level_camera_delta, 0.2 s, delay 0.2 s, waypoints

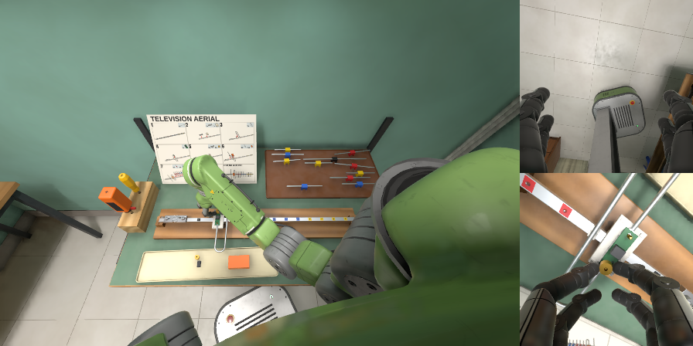R -166 693 329, -4 100 6, -79 0 -61, 14, tips 18 -15 147, 18 15 147, -18 14 146, -18 -14 147. L -484 640 -311, 0 100 0, -15 0 99, 126, tips 18 74 147, 18 -74 147, -18 -74 147, -18 74 147. Base. Head -25 55. Camera 774, 0 82 57, 100 0 0

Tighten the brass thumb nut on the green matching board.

R500500500500505501486t500508496i500487494m500487495r500513495 L500500500500500500500 B500500500
